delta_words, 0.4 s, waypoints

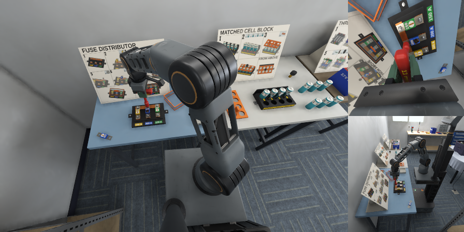R -150 504 421, 0 100 0, -5 0 -100, 20. Base. Head -4 60. Camera 649, 0 87 50, 100 0 0

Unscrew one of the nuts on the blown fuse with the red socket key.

R right 1 down 10 tipaway 0 close 18 B500500500 E501500
